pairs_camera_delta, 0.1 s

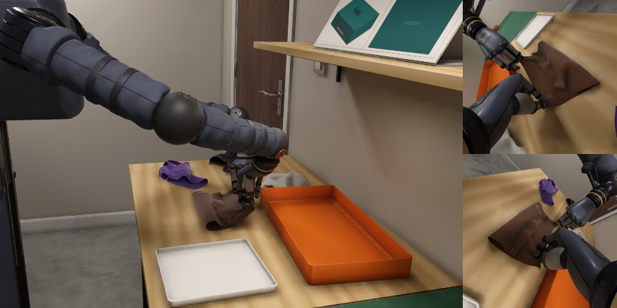R 42 137 1193, -1 96 27, -38 -26 89, 0, tips 15 67 108, 22 51 120, 5 42 113, -12 75 121, -27 76 109. L 10 103 1375, -2 95 30, -8 -30 95, 0, tips 14 -44 125, 16 -58 126, 7 -45 63, -10 -43 56, -22 -42 51. Base. Camera 520, 2 -96 -28

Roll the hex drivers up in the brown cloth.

R: position x=+0 y=-4 z=-2 grip=+47 thumb thumb_x=-2 thumb_y=-45 thumb_z=+15 index index_x=-4 index_y=+48 index_z=+3 middle middle_x=-2 middle_y=+31 middle_z=+12 ring ring_x=+0 ring_y=+0 ring_z=+0 little little_x=+0 little_y=+0 little_z=+0 | L: position x=+0 y=+0 z=+0 rotation rx=+0.1 ry=+0.0 rz=+0.0 grip=+1 thumb thumb_x=+4 thumb_y=-22 thumb_z=-9 index index_x=+5 index_y=+24 index_z=-10 middle middle_x=+0 middle_y=+0 middle_z=+0 ring ring_x=+0 ring_y=+0 ring_z=+0 little little_x=+0 little_y=+0 little_z=+1 | base forward=+0 left=+0 turn_left=+0.0
